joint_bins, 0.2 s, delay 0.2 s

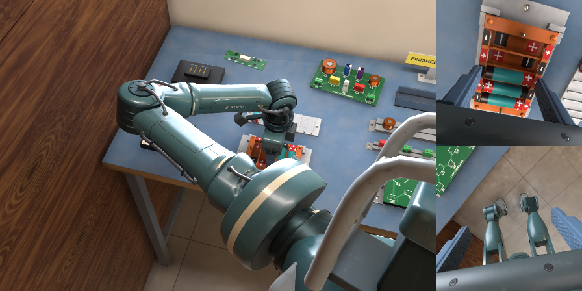R joints 95 23 -75 113 -79 104 -88, 350 -39 1080, 0 0 -100, 0 -100 0, 110. L joints 93 99 -112 124 -102 74 -30, 290 427 883, 1 0 -100, 84 55 1, 74. Torso joints 409. Base. Camera -206 15 1827, 35 45 -82, 76 -65 -4

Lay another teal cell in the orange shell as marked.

128 128 128 127 128 128 128 255 131 125 136 116 137 136 117 171 128 128 128 128
